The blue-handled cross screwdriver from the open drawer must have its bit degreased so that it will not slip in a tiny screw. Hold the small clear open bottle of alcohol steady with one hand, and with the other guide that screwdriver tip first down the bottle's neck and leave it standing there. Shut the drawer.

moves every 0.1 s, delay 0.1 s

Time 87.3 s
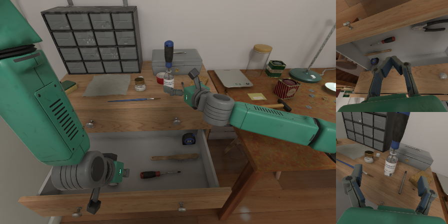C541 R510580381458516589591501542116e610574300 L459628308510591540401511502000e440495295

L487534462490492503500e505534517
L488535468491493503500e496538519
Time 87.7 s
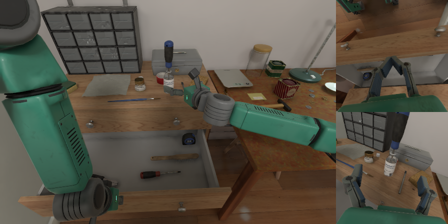C541 R510581381458516589591501542116e610574300 L454644295503596528401506490000e440511303

L498537498
L499533504
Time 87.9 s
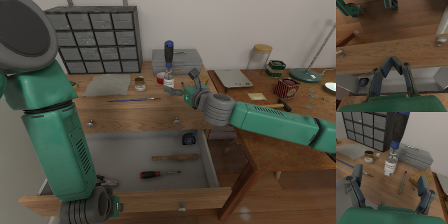C541 R510581381458516589591501542116e610574300 L454652295502596527401506488000e440520306

L499524504500500500500
L499513502
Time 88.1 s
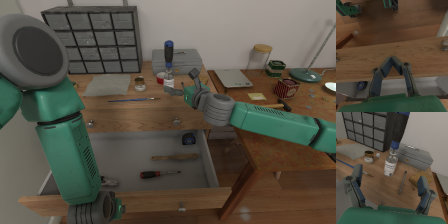C541 R510581381458516589591501542115e610574300 L454658296502596527401506488000e440526307

L500505500
L500501500500500500500
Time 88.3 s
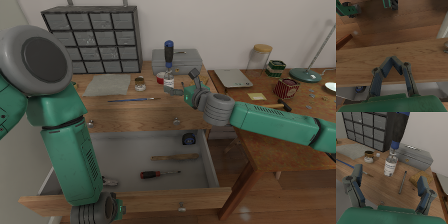C541 R510580381458516589591501542116e610574300 L454660296502596527401506488000e441528307

L499499500
hold
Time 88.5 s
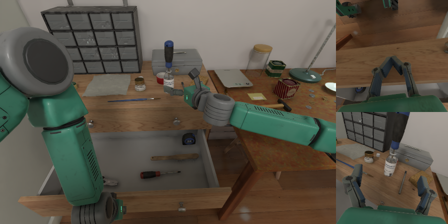C541 R510581381458516589591501542115e610574300 L454660296502596527401505488000e441528307

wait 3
L500499500
hold
L499499500
hold
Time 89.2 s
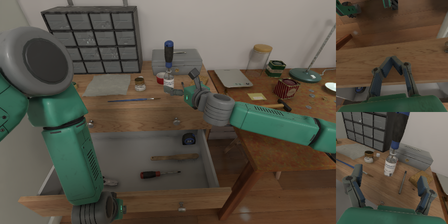C541 R510581381458516589591501542115e610574300 L454660296502596527401505488000e441528307

hold
L500499502
